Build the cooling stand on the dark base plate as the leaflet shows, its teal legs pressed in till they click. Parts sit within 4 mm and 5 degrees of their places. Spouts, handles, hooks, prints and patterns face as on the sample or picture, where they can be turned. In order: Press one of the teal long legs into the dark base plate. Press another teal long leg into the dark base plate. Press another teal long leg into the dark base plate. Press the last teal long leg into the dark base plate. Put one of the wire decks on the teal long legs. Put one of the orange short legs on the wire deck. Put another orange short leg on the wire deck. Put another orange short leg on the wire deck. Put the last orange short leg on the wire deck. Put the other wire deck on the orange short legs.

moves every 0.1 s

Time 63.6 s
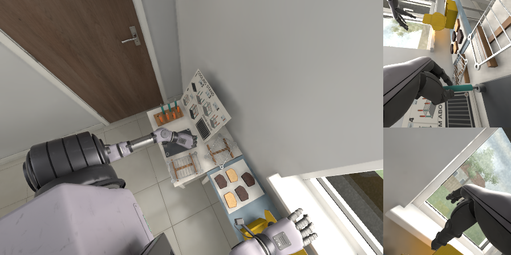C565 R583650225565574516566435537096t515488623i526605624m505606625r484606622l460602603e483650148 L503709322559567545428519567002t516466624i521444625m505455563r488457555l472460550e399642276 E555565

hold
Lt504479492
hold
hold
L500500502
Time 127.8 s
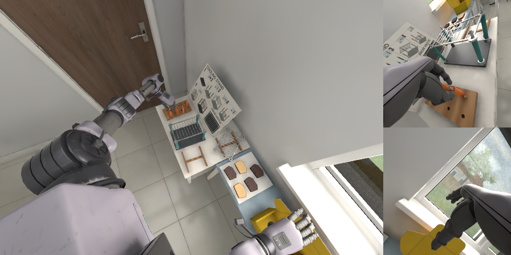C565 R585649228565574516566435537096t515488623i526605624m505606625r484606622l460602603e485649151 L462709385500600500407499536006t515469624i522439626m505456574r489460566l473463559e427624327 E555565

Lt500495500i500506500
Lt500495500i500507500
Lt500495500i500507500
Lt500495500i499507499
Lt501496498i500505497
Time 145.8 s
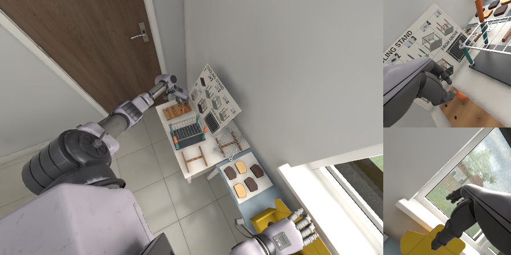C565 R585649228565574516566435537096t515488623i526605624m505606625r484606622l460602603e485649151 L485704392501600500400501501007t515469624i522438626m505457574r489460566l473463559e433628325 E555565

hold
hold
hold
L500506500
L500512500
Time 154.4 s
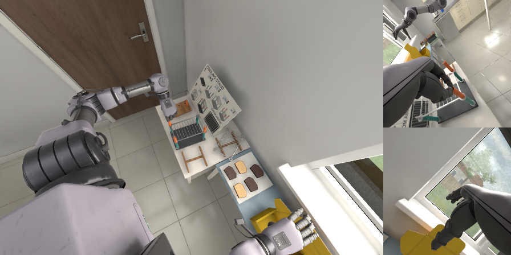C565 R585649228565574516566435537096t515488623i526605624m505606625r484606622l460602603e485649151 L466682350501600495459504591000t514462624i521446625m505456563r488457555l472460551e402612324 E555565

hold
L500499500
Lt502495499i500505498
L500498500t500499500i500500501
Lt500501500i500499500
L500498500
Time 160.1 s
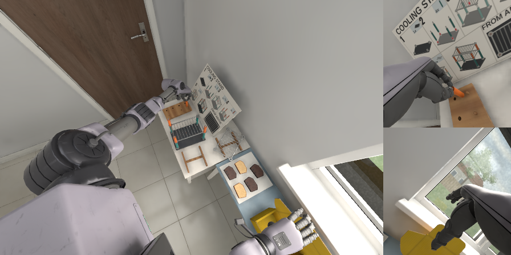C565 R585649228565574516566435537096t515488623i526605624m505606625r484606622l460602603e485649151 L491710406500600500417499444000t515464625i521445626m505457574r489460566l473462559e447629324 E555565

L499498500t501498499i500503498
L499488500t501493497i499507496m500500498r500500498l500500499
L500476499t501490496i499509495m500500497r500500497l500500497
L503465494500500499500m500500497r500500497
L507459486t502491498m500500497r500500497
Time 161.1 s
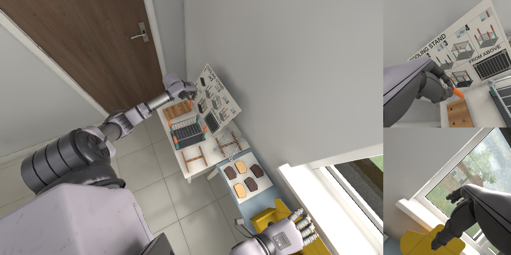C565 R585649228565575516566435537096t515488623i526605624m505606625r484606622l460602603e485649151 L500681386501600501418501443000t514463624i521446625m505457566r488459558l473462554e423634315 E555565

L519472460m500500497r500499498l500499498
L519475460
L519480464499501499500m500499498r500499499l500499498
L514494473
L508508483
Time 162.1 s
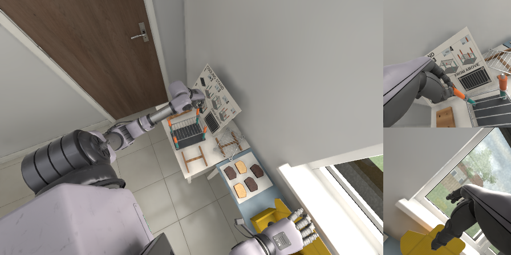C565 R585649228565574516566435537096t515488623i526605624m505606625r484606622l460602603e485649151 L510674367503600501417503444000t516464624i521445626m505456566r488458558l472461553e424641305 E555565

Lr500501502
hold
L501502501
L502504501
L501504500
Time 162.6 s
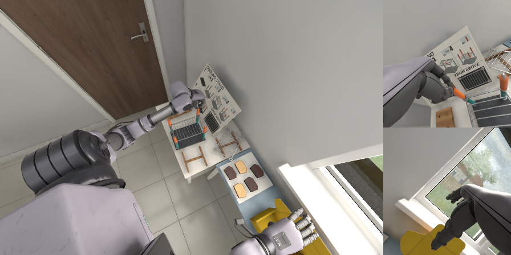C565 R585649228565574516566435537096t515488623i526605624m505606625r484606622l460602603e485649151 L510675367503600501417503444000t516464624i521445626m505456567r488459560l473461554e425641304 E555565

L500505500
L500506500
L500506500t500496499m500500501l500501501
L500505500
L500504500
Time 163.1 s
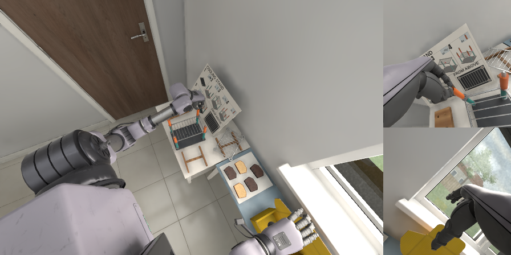C565 R585649228565574516566435537096t515488623i526605624m505606625r484606622l460602603e485649151 L510677367503600501417503444000t515464624i521446626m505456567r488459560l473462554e425642303 E555565

hold
L500500500t501495499i499506498
L499500499m500500499r500499499l500499499
hold
Lm500500498
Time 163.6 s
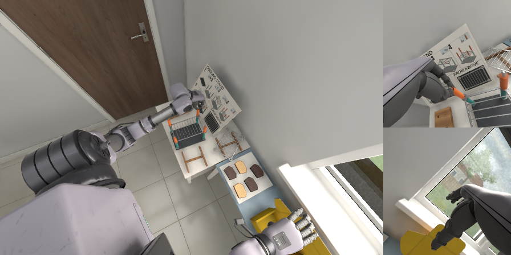C565 R585649228565574516566435537096t515488623i526605624m505606625r484606622l460602603e485649151 L510677367503600501417503444000t515464624i521446626m505456567r488458559l473461554e425642303 E555565

Lr500500499l500500499
hold
hold
L499501499
L498502499
L498505498t501494498i499507497
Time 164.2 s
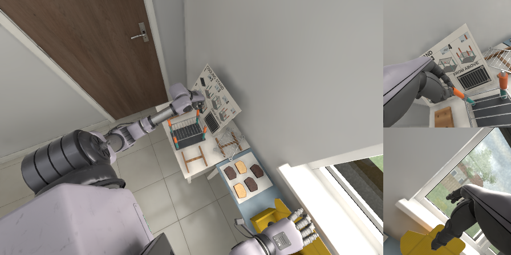C565 R585649228565574516566435537096t515488623i526605624m505606625r484606622l460602603e485649151 L510677367503600501417503444000t515464624i521446626m505456565r488458558l473461553e425642303 E555565

L499507498t501493498m500499499r500500499l500499499
L499511498t502491497i500508496m500499498r500499498
L498514499500499500500i499508497l500499499
L498515499
L498516498i499509497m500500499l500500499
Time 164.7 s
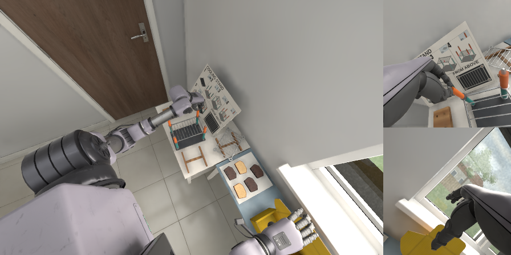C565 R585649228565574516566435537096t515488623i526605624m505606625r484606622l460602603e485649151 L510680367504600501418504443000t514463624i521446625m505455564r488457556l472460552e425643301 E555565

L497517497
L496518495
hold
hold
L497508497
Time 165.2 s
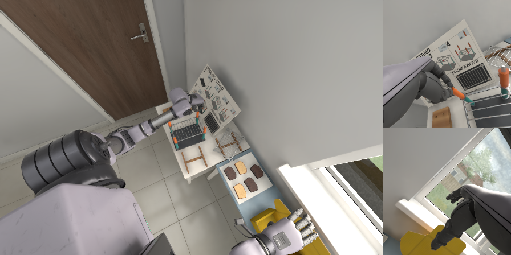C564 R585649229565574516566435537096t515488623i526605624m505606625r484606622l460602603e485649151 L510682367505600502418505444000t514463624i521447625m505455563r488457556l472460551e425644300 E555565

L499502499
L500502500
L500502500
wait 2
Lt501496499i500505498
L500501499t500501500i500501500
Li500499500
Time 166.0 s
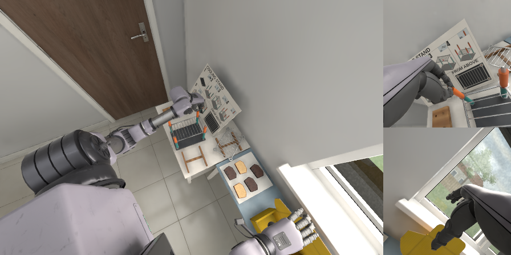C565 R585649228565574516566435537096t515488623i526605624m505606625r484606622l460602603e485649151 L510682367503600501418504443000t514464624i521446626m505455563r488457556l472460551e426644301 E555565

L500500500i500499500
L499499500t500501500i500499500
L500498500i500499500
L500495500t500505500i500495500m500500501
L500491500t501509500i501488499m500501505r500502504l500501504
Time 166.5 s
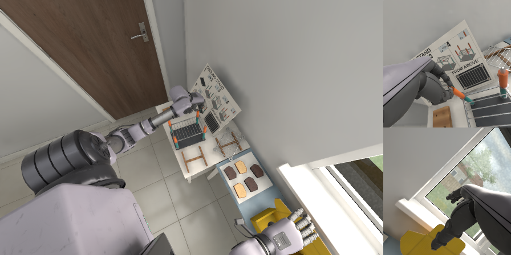C565 R585649228565574516566435537096t515488623i526605624m505606625r484606622l460602603e485649151 L510680367503600501418503443004t514468624i521442625m505455563r488457556l472460551e426643302 E555565

L500493500t501512501i501487500m500502507r500501505
Lt501512500i501487500m500501507r500501505l500501504
Lt500512500i501489500m500500506r500501505l500501504
Lt500512500i501490500r500501505l500501504
Lt500512500i501490500m500500503
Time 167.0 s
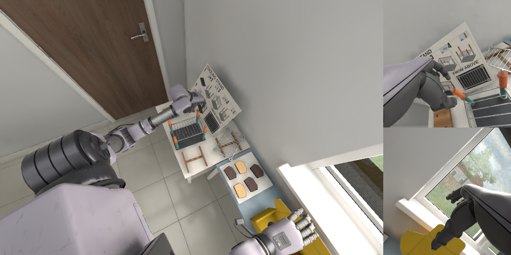C565 R585649228565574516566435537096t515488623i526605624m505606625r484606622l460602603e485649151 L510679367503600501418503443031t515486624i523422625m505457573r489460565l473462558e425643302 E555565

Lt500512500i501489500 B500498501
Lt500511500i501489500l500500501 B500488507
Lt500511500i501489500 B500473516
Lt500508500i501492500 B500459525
Lt500504500 B501448532
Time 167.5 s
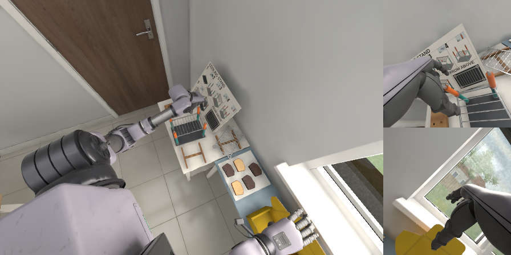C565 R586649229565574516565435538096t515488623i526605624m505606625r484606622l460602603e485649152 L510679366503600501418503442056t515502624i525406625m505457574r489459566l473462559e425643303 E555565

B501442535
B501442535
B501448532
B501457527
B500471518
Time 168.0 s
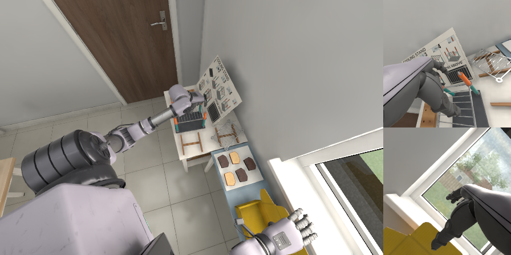C565 R588648228565574516565435538096t515488623i526605624m505606625r484606622l460602603e488648151 L511678366504600501418504442056t515503624i525406625m505457574r489459566l473462559e427642302 E555565

B500487509
hold
hold
hold
hold
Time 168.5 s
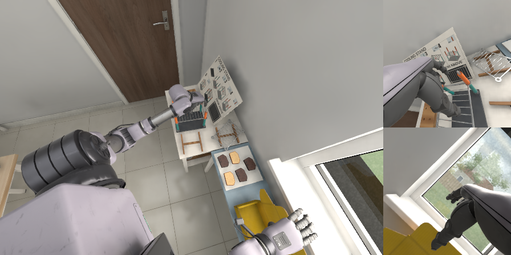C565 R585648227565574515566435537096t515488623i526605624m505606625r484606622l460602603e485648151 L511678366503600501417503444056t515503624i525406625m505457574r489459566l473462559e426641302 E555565

hold
hold
L506492497
L513488493
L525499488
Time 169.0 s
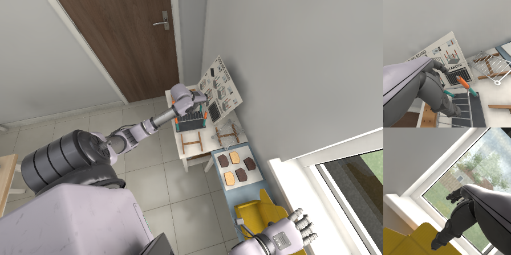C565 R584649228565574515566435537096t515488623i526605624m505606625r484606622l460602603e483649151 L513676365503600501417504444056t515503624i525405625m505457574r489459566l473462559e427643302 E555565

L534517482500500501500
L540526479500501501500
L541527479500501501500
L540527480
L539527479
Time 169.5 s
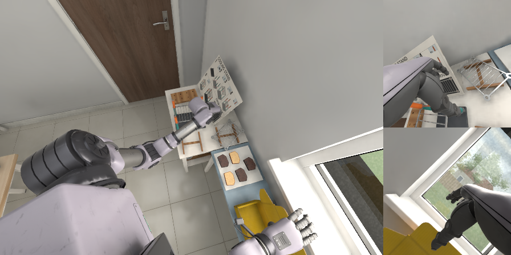C565 R585648227565574515566435537096t515488623i526605624m505606625r484606622l460602603e484648151 L536688354502600501417502445056t515503624i525405625m505457574r489459566l473462559e454649287 E555565

L539528479500501501500
L538528481
L535532483
L530537484
L522541488500500500500
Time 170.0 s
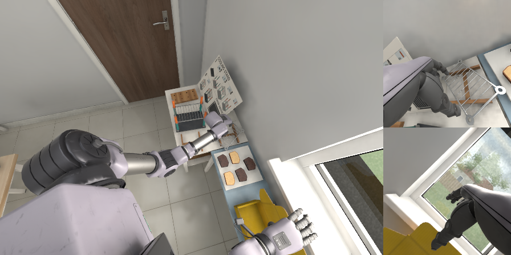C565 R585648227565574515566435537096t515488623i526605624m505606625r484606622l460602603e485648151 L554706344501600500416501446056t515503624i525405625m505457574r489459566l473462559e472647278 E555565

L515543492
L507537496
L502528498
L500515501
L499505501
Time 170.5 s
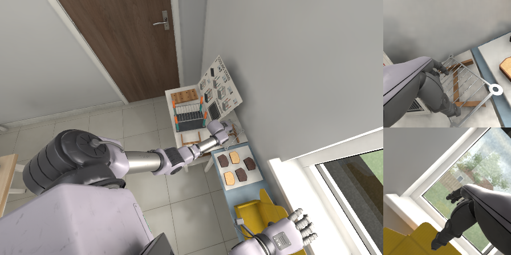C565 R585648227565574515566435537096t515488623i526605624m505606625r484606622l460602603e485648151 L557721342501600500416501446056t515503624i525405625m505457574r489459566l473462559e479644280 E555565

hold
hold
L500509501
L500517501
L499517500
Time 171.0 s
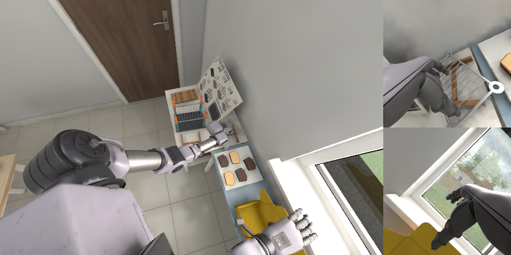C565 R585648228565574515566435537096t515488623i526605624m505606625r484606622l460602603e485648151 L557725342501600500416501445056t515503624i525405625m505457574r489459566l473462559e481643281 E555565

L499513500
L500510500
L500509500
Li500498500
L500502500
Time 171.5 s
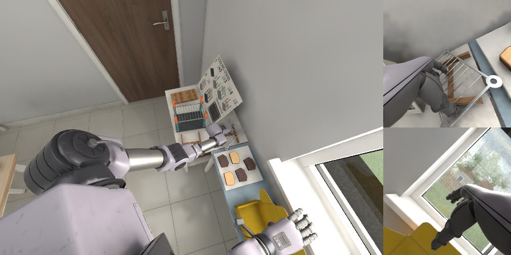C565 R585648227565574515566435537096t515488623i526605624m505606625r484606622l460602603e485648151 L557729342501600500416501445056t515502624i525405626m505457574r489459566l473462559e483641283 E555565

hold
hold
L500491500
L500482500
L501479500
L501481500
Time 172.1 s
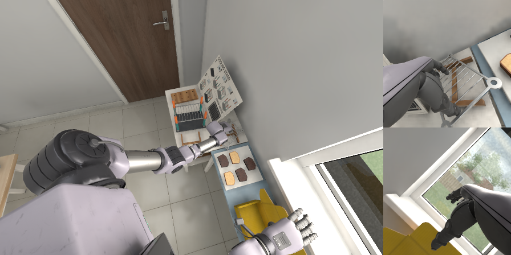C565 R585648227565575515566435537096t515488623i526605624m505606625r484606622l460602603e485648151 L557723342501600500416501445056t515502624i525405626m505457574r489459566l473462559e480643281 E555565

L501488500t501500500
hold
hold
hold
hold
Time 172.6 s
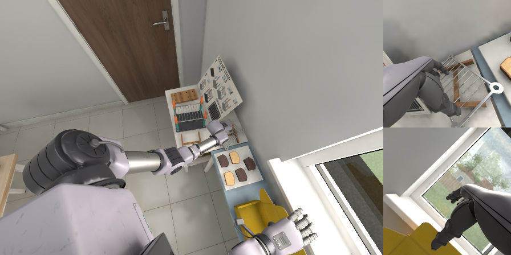C565 R585648227565574515566435537096t515488623i526605624m505606625r484606622l460602603e485648151 L557721342501600500416501445056t516502624i525405626m505457574r489459566l473462559e479644280 E555565

hold
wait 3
B500500495
B499497480
B498493463
B496491450
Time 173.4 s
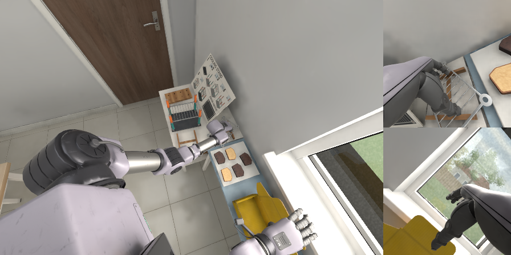C564 R587651226565574515566435536096t515488623i526605624m505606625r484606622l460602603e487651151 L560724341501600500416501446056t516502624i525405626m505457574r489459566l473462559e480647280 E555565

B496491448
B497492456
Lt499500500 B499495474
hold
hold
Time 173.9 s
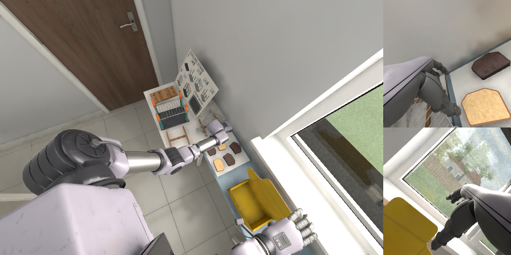C565 R585649228565574516566435538096t515488623i526605624m505606625r484606622l460602603e486649150 L556722343501600500417501444056t515502624i525405626m505457574r489459566l473462559e479645280 E555565

hold
hold
hold
hold
L496500503500496500500
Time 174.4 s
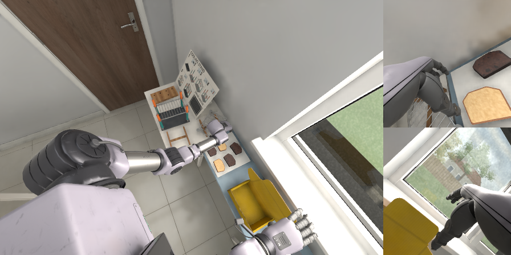C565 R585649228565574516566435537096t515488623i526605624m505606625r484606622l460602603e486649150 L556722343501600500417501444056t515502624i525405626m505457574r489459566l473462559e479645279 E555565

L491500505500491500500
L487500508500486500500
L484500510500483500500
L483500511500482500500
L482500511500482500500
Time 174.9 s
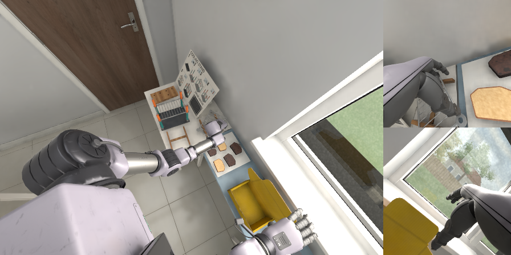C565 R585649228565575516566435537096t515488623i526605624m505606625r484606622l460602603e486649150 L548722347501600500436501423056t515502624i525405626m505457574r489459566l473462559e475647278 E555565

L483500511500482500500
L482501511501482500500
L482500511501482500500
L482500511500482500500
L483500511500482500500
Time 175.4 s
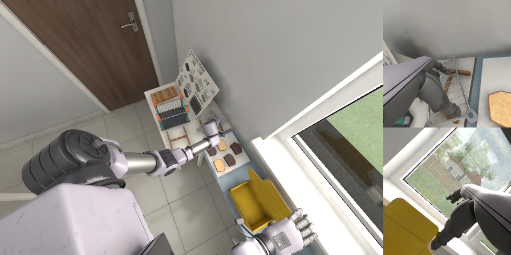C565 R585649228565574516566435537096t515488623i526605624m505606625r484606622l460602603e486649150 L539722353501600501464501407056t515502624i525405626m505457574r489459566l473462559e472648278 E555565

L485500510500483501500
L487500508500486501500
L491500506500490500500
L495500503
hold
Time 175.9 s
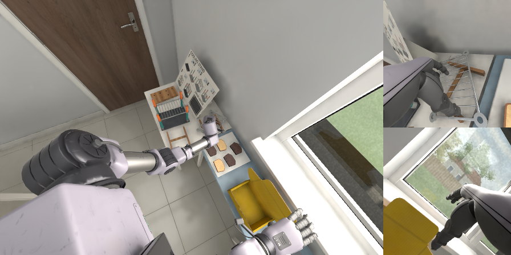C565 R585649228565574516566435537096t515488623i526605624m505606625r484606622l460602603e486649150 L534722356501600501483501402056t515502624i525405626m505457574r489459566l473462559e472648280 E555565

hold
hold
L500509500500499500500
L500517500500498500500
L500517500
L500513500500499500500
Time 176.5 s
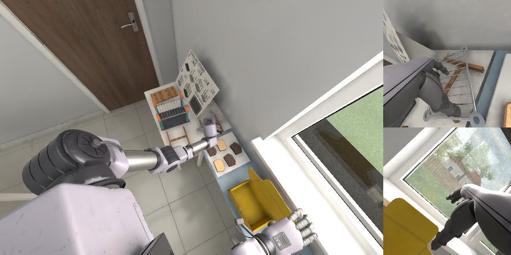C565 R585649228565574516566435537096t515488623i526605624m505606625r484606622l460602603e486649150 L534728356500600501484501401056t515502624i525405626m505457574r489459566l473462559e474646282 E555565

L500510500
L500509500
L499507500t500501500
hold
hold
hold
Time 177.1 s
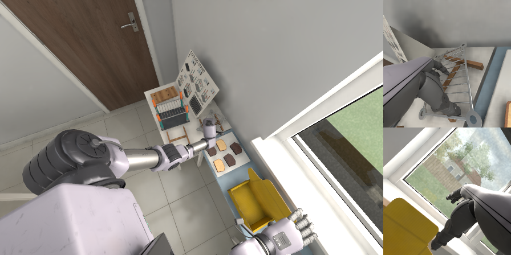C565 R585649228565574516566435537096t515488623i526605624m505606625r484606622l460602603e486649150 L534731357500600501485501401056t515502625i525405626m505457574r489459566l473462559e476645283 E555565

L501490500
L501481500
L501479500
L500482500
L500488500
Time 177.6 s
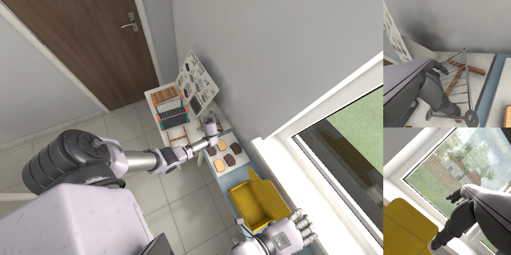C565 R585649228565575516566435537096t515488623i526605624m505606625r484606622l460602603e486649150 L534723357501600501485501401056t515502625i525405626m505457574r489459566l473462559e473647280 E555565

hold
hold
hold
hold
L499500501500504500500
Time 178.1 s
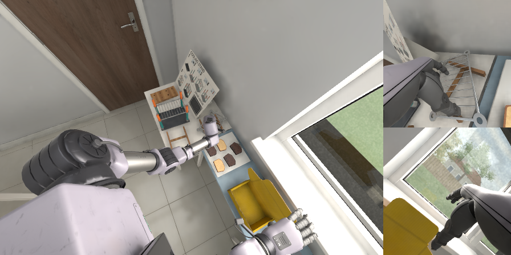C565 R585649228565574516566435537096t515488623i526605624m505606625r484606622l460602603e486649150 L534722357500600501485501401056t515502625i525405626m505457574r489459566l473462559e473647280 E555565

L498500502500508500500
L496500503500512500500
L496500504500515500500
L496500504500517500500
L496499504500517500500
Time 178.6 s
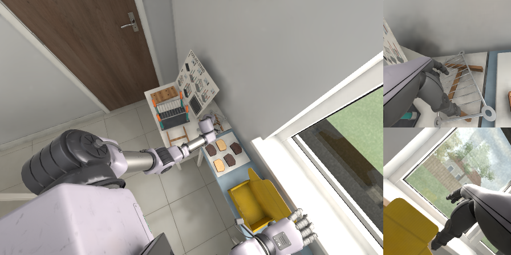C565 R585649228565575516566435537096t515488623i526605624m505606625r484606622l460602603e486649150 L532722358500600501463501407056t515502625i525405626m505457574r489459566l473462559e467649281 E555565

L496500504500517500500
L496500503500518500500
L496500504500517500500
L496500504500516499500
L497500503500513500500
